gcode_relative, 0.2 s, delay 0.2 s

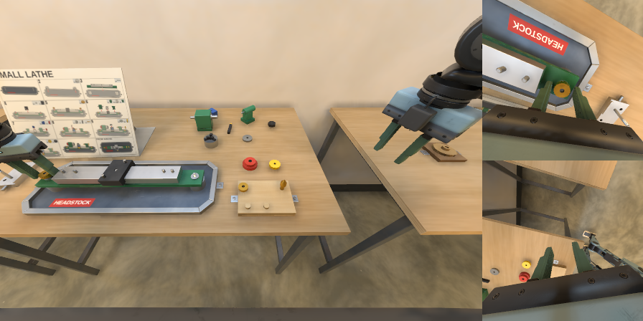R 466 -337 191, 1 1 -100, -89 -46 -1, 37. L 503 581 69, 1 0 -100, -20 98 -1, 40. Base. Head 0 46. Camera 198 0 441, 69 0 -72, 0 -100 0

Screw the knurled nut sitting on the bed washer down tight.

T2 G91 G1 X-0.7 Y0.1 Z0.1 A-0.2 B0.3 C24.5 S40.4
